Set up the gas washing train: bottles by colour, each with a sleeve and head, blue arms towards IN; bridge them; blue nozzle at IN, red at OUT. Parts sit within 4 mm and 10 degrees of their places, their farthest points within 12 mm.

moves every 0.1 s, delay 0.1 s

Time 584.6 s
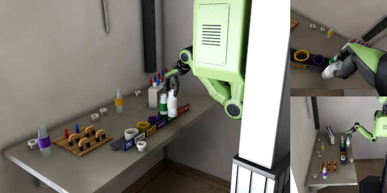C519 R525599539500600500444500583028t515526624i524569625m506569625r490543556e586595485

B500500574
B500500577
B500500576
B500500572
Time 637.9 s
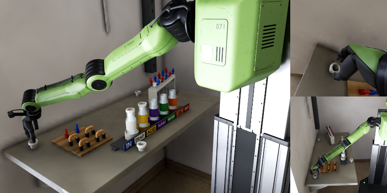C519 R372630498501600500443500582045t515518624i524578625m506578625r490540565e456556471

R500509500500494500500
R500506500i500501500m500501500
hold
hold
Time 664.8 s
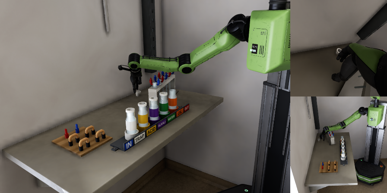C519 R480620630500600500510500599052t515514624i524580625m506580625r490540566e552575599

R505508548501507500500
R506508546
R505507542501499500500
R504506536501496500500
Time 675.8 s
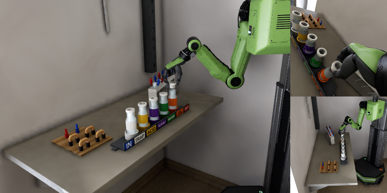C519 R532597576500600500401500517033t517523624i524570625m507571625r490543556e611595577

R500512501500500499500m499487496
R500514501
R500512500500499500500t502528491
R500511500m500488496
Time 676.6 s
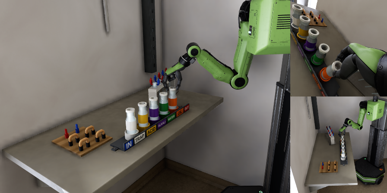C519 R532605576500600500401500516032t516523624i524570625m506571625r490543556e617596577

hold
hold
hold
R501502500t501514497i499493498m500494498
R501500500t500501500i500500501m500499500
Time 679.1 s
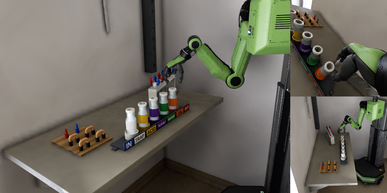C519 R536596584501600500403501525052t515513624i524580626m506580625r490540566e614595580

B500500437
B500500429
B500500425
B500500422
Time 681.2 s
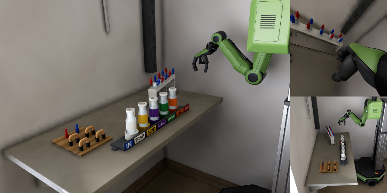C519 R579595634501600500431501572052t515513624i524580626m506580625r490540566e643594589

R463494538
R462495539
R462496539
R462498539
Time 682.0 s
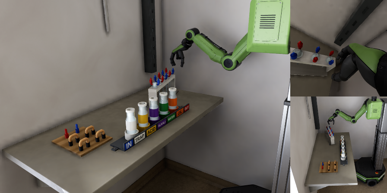C519 R547592664501600499432501573052t515513624i524580626m506580625r490540566e616577609

R474501526
R482500519501499501500
R491500509
R497500503
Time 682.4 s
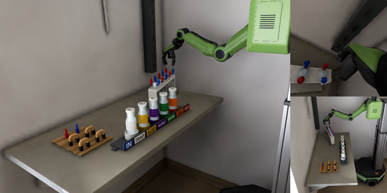C519 R535592676500600500431500572052t515513624i524580626m506580625r490540566e607565616

hold
R501500500500500500500
hold
R500502500
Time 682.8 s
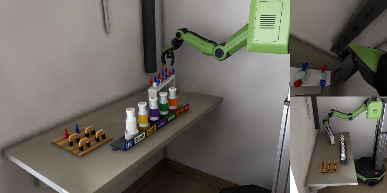C519 R534593676500600500431500572052t515513624i524580626m506580625r490540566e607565616

R500511500
R500521500
R500524500
R500520500
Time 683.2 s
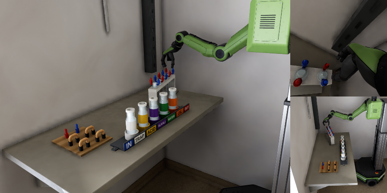C519 R534599676500600500431500572052t515513624i524580626m506580625r490540566e608567615

R501514498
R502510496
R503505492500499500500
R502502488500498500500
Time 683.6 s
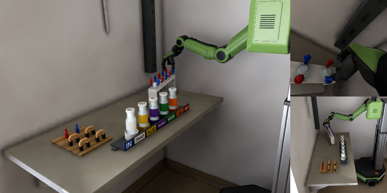C519 R535604675500600500431500572052t515513624i524580626m506580625r490540566e609569614

R500500486500497500500
R498500486500497500500
R495499488500496500500
R492500489500496500500
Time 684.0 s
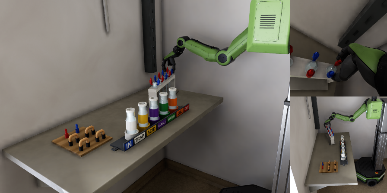C519 R535604670500600500428500569052t515513624i524580626m506580625r490540566e610572611

R489500491500496500500
R488500493500496500500
R487500496500497500500
R488500498500497500500
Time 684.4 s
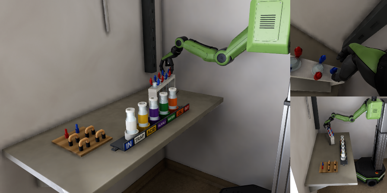C519 R531604666500600500424500565052t515513624i524580626m506580625r490540566e608571609

R491499499
R495500500
hold
R500499500500500500500
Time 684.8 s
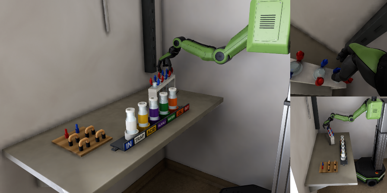C519 R528604666500600500423500563052t515513624i524580626m506580625r490540566e605569609

hold
hold
R505501498500501500500
R511502497
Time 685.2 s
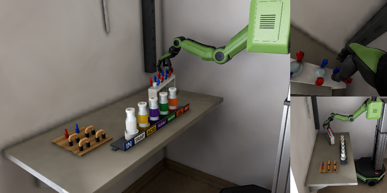C519 R528604665500600500423500564052t515513624i524580626m506580625r490540566e606570609

R514503498500502500500
R513503500500503500500t500505500i500495500m500496500
R512504502500503500500i500498500m500498500
R510505503500503500500t500513498i499494499m500494498r500500498
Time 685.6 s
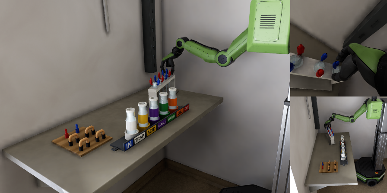C519 R533605665500600500425500566048t515515625i524578626m506578625r490540566e609573608

R507504502t500502500i500498500m500498500r499500500
Rt500508499i499494499m500495499r500500499
Rt500496501i500500501m500500501r500500502
Rt500501500i500497500m500497500
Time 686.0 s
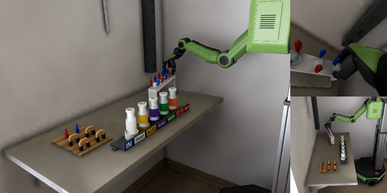C519 R536606666500600500426500567035t515523624i523573625m506574625r490540565e611575608

Rt500508501i501490501m500490501
Rt500511500i500487500m500489500
Rt500510500i500492500m500489500
Rt500505498i499497498m500499499r500500499
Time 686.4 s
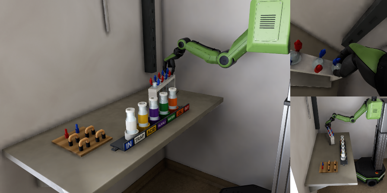C519 R536606666500600500426500567020t516528625i524562626m506565626r490540566e611574608

Rt501514495i499496497m500495497r500500497
Rt501520493i499493497m500493496
Rt501515495i499495499m500494497r500500497
R499499500t500516495i499494499m500492497r500500497
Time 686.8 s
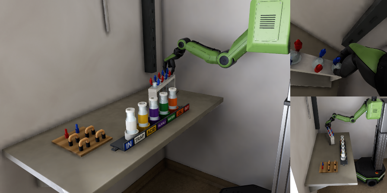C519 R536607666500600500426500567018t516531624i523562624m506565625r490541563e611575608

Rt500517494i499493498m500491496
Rt500519494i499491497m499489496r500500497
hold
Rr500501497
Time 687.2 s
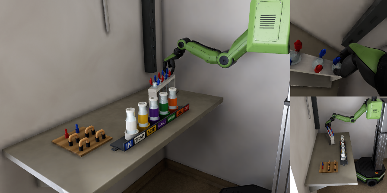C519 R536606666500600500426500567017t516531624i524561624m506565625r490541560e611575608

hold
hold
R500499501t500515495i499494498m500491496r500501498
hold
Rr500501499
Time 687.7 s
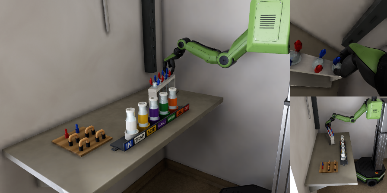C519 R535606666500600500426500567017t516531624i524561624m505565625r490543556e611574608

Rt500518494i499493498m500490496
R500493500t500522492i498491497m500488495
R500483500t500523492i498490497
R500470500t500519494i499492498m500489496
R500459500t501515496i499495499m500491497
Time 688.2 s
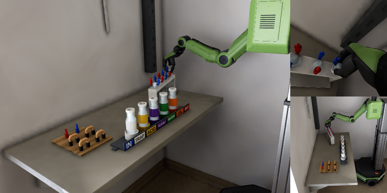C519 R535602666500600500426500568017t515531624i523560625m506565625r490543556e611574609

R500452500t501516495i499494498m500490496
R500450500t502519493i499493497m500489495
R502455500500501500500t502521493i499492497m500487495
R505463500t502523492i499491497
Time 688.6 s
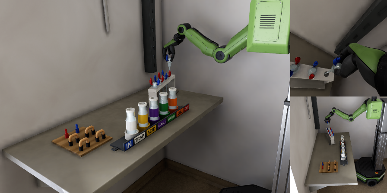C519 R535582666500600500426500568017t515531624i524560624m506565625r490543556e607568612

R515473500500504500500
R528481501500508500500m500487494
R541488502499511500500
R548492503499514499500
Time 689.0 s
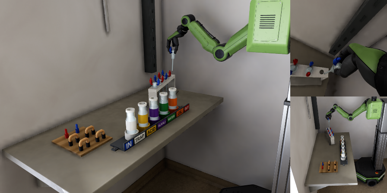C519 R544571667499600501432499573016t515531624i524560625m507565625r490543556e607566615

R549495503500515500500t502521492i498492497
R546496503500515500500
R539496502500513499500
R529496502499511499500
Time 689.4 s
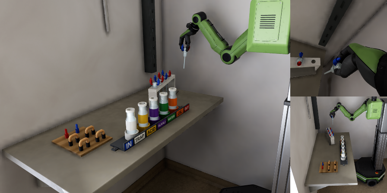C519 R565569669499600501451499587016t515531624i524560624m507565625r490543556e621572620

R518498502499507499500t503522492
R508500501500503500500
hold
R500500500500500500500
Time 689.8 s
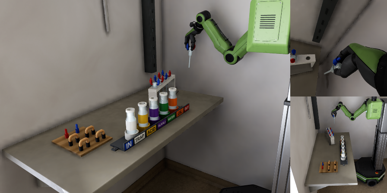C519 R570569669500600500457500590016t515531624i524560624m507565625r490543556e625573621

R500499500
B496500500
B486500500
B471500500
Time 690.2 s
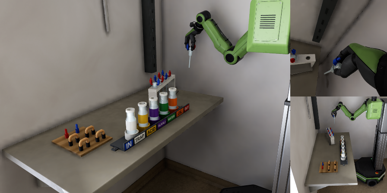C519 R570569669500600500457500590016t515531624i524560624m507565625r490543556e625572621

B456500500
B446500500
B441500500
Rt503515496i499495499m499489496 B442500500
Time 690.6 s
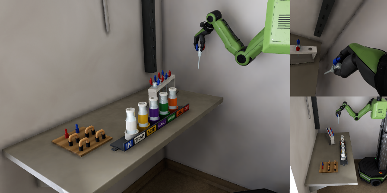C519 R588568655500600500457500590016t515531624i524560624m507565625r490543556e643572607

B448500500
Rt503518494i498494498m499489495 B458500500
Rt502520493i498492497m499488495 B472500500
Rt502521492 B487500500
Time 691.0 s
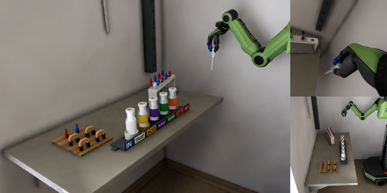C519 R602568644500600500457499590017t517531624i523561625m506565625r490543556e655572598

Rt502522492 B497500503
Rt501516495i499495498m500491496 B501500509
Rt501514495 B501500518
B500500526
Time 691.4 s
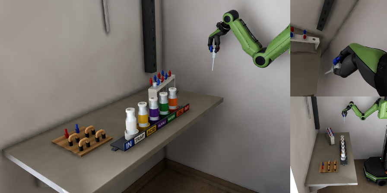C519 R599569642500600500454500589017t517531624i523561625m506565625r490543556e655572596

R500498498t500515495i499494498 B500500533
B500500539
B500500546
R499501500t501518494i499493498m500490496 B500500553
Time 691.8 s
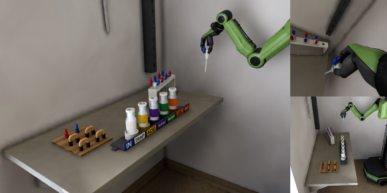C519 R587568634500600500446500584017t516531624i523561625m506565625r490543556e648572594

Rt501520493i499492497m500488495 B500500559
Rt501519494i499493498m500489496 B500500564
Rt500515495i499495498m500491496 B500500569
Ri499495499 B500500573
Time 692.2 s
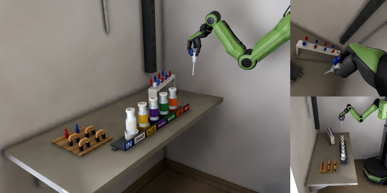C519 R564568616500600500432500574017t516531624i524561624m506565625r490543556e633572588

B500500577
R499499499t501518494i499494498m500489496 B500500580
Rt501520493i499492497m500488495 B500500583
Rt501522492i498491497m500487495 B500500585
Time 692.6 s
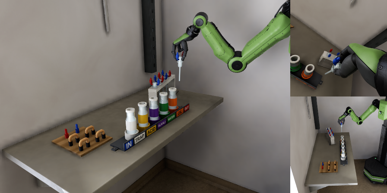C519 R541568588500600500417500556017t516531624i524561625m506565625r490543556e614572576

B500500586
B500500587
Rt501516495i499495498m499489496 B500500588
Rt501515496m499490496 B500500587
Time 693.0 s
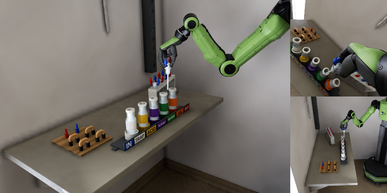C519 R523568552500600500406500534017t515531624i523560625m506565625r490543556e597572558

B500500585
B500500582
Rt501518494i499494498m500489495 B500500580
Rt501520493i499493498m500488495 B500500577
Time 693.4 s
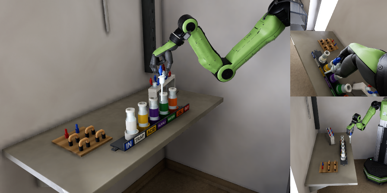C519 R515568513500600500400500510017t515531624i523561624m505565625r490543556e585572537

Rt502523491i499491497m500487494 B500500573
Rt501520493i499493498m500488495 B500500568
Rt500515495i499495498m500490496 B500500562
B500500556
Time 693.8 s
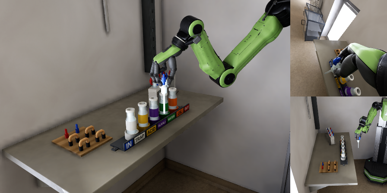C519 R516568479500600500401500489016t515531624i523561625m506565625r490543556e579572517

R501500501 B500500550
Rt501516495 B500500545
Rt501519494i499493498m500488495 B500500538
Rt500515495i499495499m500490496 B500500531
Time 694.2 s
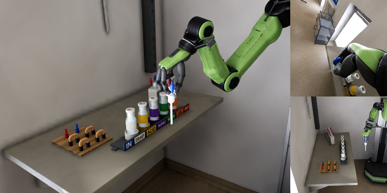C519 R521568454500600500404500473017t515531624i523560624m506565625r490543556e578572500

R500499500 B500500523
Rt501518494i499494498m500489495 B500500516
R500500501t501520493i499493497m500488495 B500500508
R500500501t501523492i499491497m500487494
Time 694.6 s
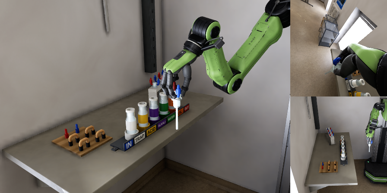C519 R523568447500600500405500469017t515531624i523560624m506565625r490543556e578572495

Ri499492497
hold
hold
R494500509500505500500
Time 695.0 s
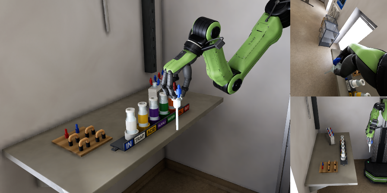C519 R523568447500600500405500469016t515531624i524560624m506565625r490543556e578572495

R487500519500510500500
R482501529500515500500
R479501533500517500500
R477501535500518500500
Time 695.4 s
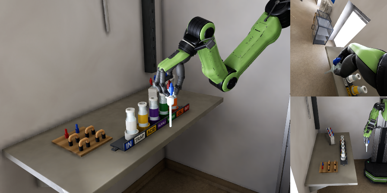C519 R517569455500600500401500484016t515531624i524560624m506565625r490543556e575571500

R477501535500518500500t501515495i499496499m500490496
R477501535500518500500
R477501536500518500500
R477500537500518500500
